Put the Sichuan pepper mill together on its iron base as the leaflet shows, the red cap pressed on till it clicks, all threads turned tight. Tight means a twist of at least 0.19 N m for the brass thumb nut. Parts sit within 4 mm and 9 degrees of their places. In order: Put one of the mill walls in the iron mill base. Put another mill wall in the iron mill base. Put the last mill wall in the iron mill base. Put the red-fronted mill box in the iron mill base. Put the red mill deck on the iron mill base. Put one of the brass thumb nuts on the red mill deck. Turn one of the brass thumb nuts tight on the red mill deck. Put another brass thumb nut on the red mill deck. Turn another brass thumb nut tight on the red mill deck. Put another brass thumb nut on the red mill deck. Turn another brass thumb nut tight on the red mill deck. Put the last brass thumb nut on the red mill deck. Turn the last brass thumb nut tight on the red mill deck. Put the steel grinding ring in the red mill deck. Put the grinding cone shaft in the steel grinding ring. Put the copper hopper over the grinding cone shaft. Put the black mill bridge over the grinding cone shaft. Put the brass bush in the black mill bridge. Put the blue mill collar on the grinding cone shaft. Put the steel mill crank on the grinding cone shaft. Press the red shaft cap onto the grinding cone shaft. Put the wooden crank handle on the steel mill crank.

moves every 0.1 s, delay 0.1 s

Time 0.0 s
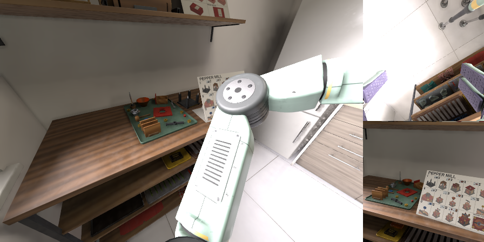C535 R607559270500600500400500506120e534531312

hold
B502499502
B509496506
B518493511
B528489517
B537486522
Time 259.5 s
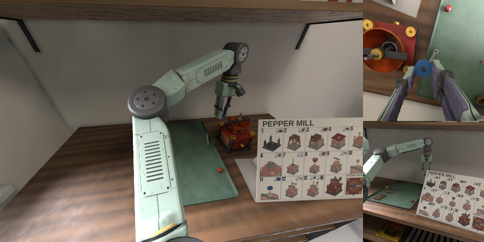C535 R551573376500600499408500461029e483541324

R540491516501494500500
R528498511502496500500
R514501507
R503501504501499499500
R499501501
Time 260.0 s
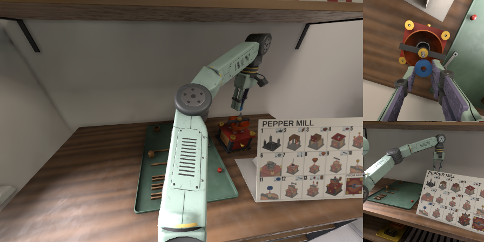C535 R570568383500600500412500453029e508540326

R499501500
hold
R501500498
R502500496
R502500496
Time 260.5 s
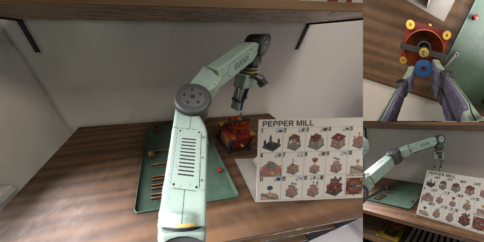C535 R570568383501600500412501452029e508541326

R502500496
R502500495
R502500495
R502500495
R502500495
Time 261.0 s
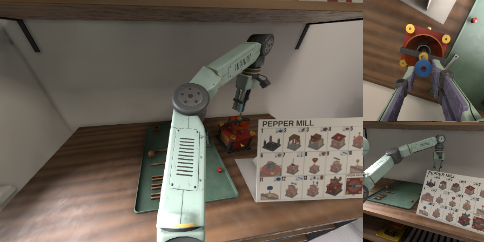C535 R571568380501600500412501452029e506540326

R502501496
R501503498
R500504500499500500500
R500505500
R500506500
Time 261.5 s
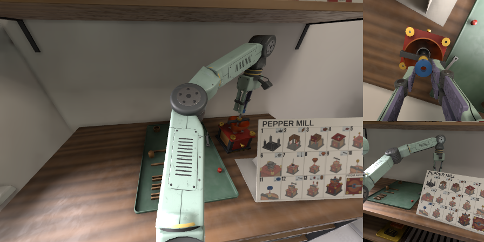C535 R572569379501600500412500452029e505540326

R500506500
R500505500
R500505500
R500505500
R500505500
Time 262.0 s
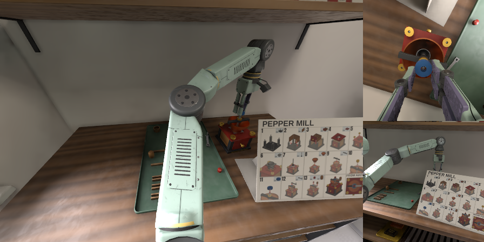C535 R572572379501600500412500452029e504542327

R500506500
R500506500
R500505500
R500505500
R500505500
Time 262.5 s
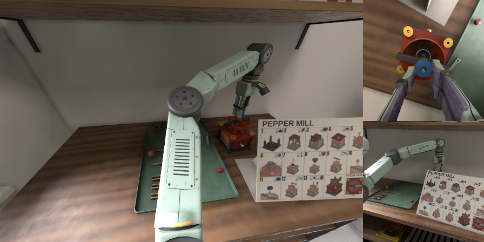C535 R572575379501600500412500452029e503543327

R500506500
R500506500
R500505500
hold
hold
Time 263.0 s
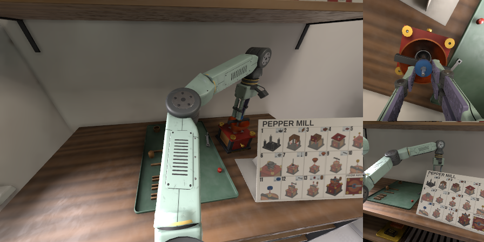C535 R572578379501600499412500452029e502544328

R500501500500500500515
hold
hold
hold
hold
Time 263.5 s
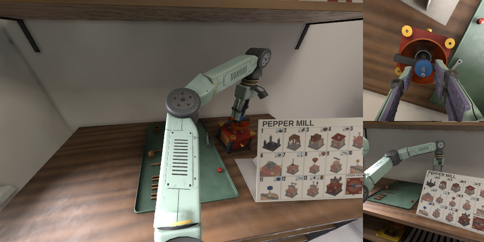C535 R572579379501600499412500452044e502544328

hold
R500490500
R500481500
R500475500
R499475500501501501478
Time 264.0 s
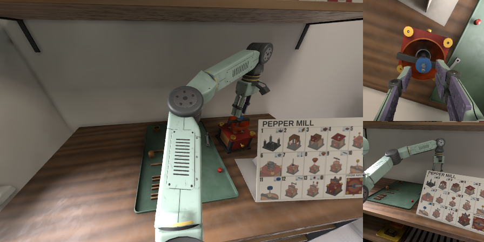C535 R572573379501600500412500452044e503543327

R490481501502505501500
R479489504503510501500
R465502507504515502500
R455515508505520502500
R452530508506523502500
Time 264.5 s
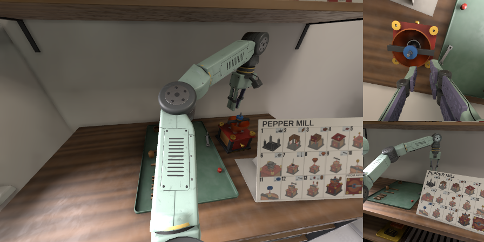C535 R560568381499600505405500469022e498539325

R458539507506523501500
R466547506506524501500e449520495
R474552505506524500500
R481554503506522499500
R486552502506521499500
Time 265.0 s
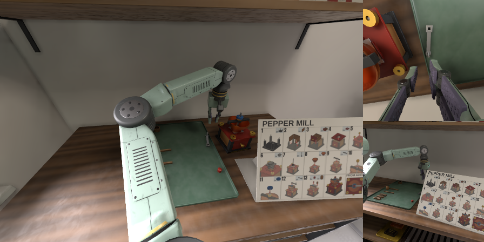C535 R541592384503598518401500514022e469548323

R491540502505517499500
R495528501503511499500
R497515500501506499500
R499504500
hold
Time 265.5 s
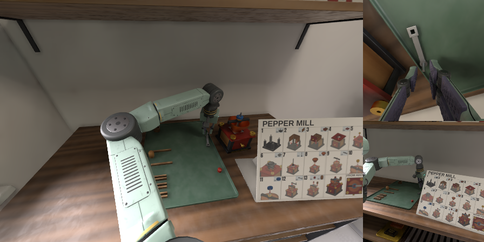C535 R537609385509597523407500536022e457560322

hold
R500507501500499500500
R500514502
R501516501
R500512500
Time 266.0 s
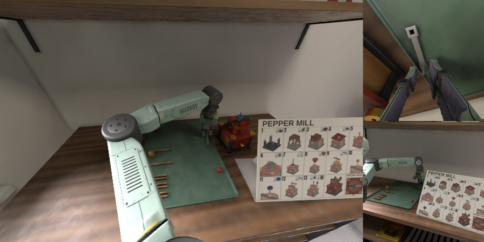C535 R537612385509597523406500535022e457562322

R500506500
hold
hold
R500500500500500500478
hold
hold
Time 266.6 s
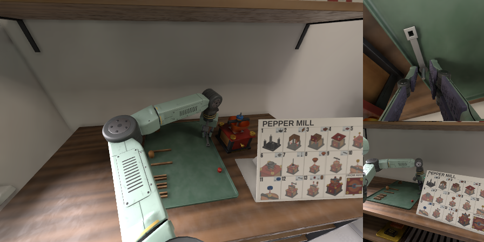C535 R538615385509597523406500535020e456563322

hold
hold
hold
hold
hold
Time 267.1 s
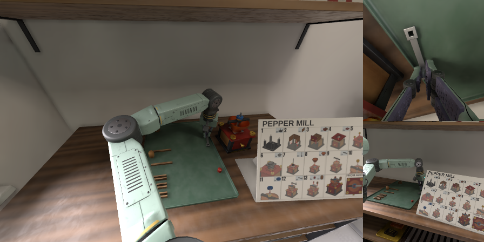C535 R538615385509597523406500535007e456563322

hold
hold
R500493500
R500486500500496500500
R497481499500477500500
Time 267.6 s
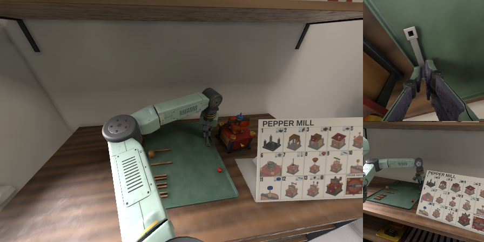C535 R537613385509597523406500535007e456563322

R493480497500457501500
R490480495500448501500
R488482494500447500500
R486483494500445500500
R487483494499445500500
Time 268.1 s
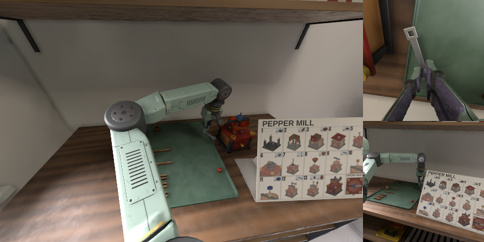C535 R533603383489597522411500455007e462551321

R490481494500445500500
R493481494500447500500
R499480494500447500500
R503479495500446500500
R506479496500447500500
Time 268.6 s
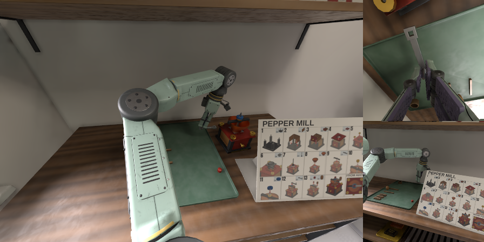C535 R529593380476597502491500400007e473542322

R508479496500446500500
R509481496500447500500
R510481497501447500500
R510481498501447500500
R511481499500446500500
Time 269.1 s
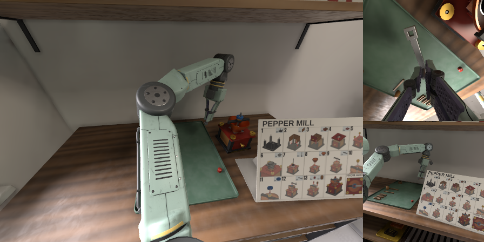C535 R534582378486597481580500440007e483538323

R512482500500447500500e503497499
R513482501500446500500e498499499
R513483502500446500500e494500499
R514483502500446500500e491502499
R514483503500446500500e488504499
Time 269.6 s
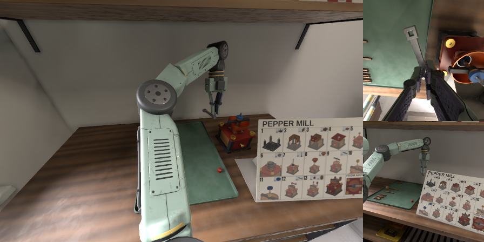C535 R541572378508597478593500536007e484537322

R514483503500446500500e487504499
R516485503500446500500e489505500
R518487504500448500500e493505501
R523490504500458500500e502501501
R529494505500470500500e514501504
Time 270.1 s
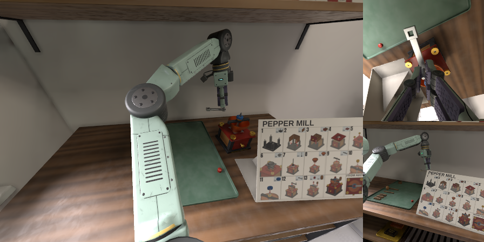C535 R550564380523597495522500598007e479539322

R542498507500484500500e534505510
R554500509e551505511
R562501508e562504508
R559502507
R547503505
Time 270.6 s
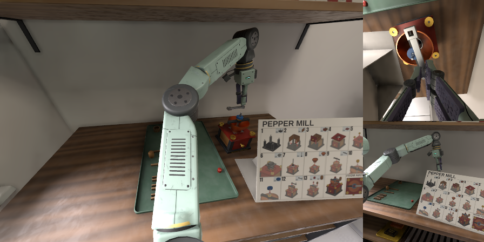C535 R576563384523597498502501600007e500541326

R534503504
R518501503
hold
hold
hold
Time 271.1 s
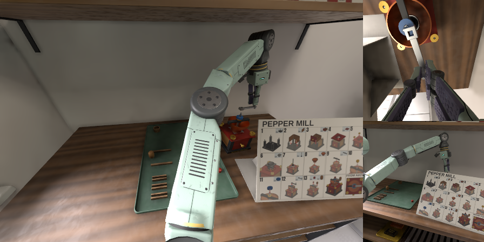C535 R588564385523597499502500600007e519542325

hold
hold
R500500500
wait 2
R500500498
R500500496
R499499495
R498499495
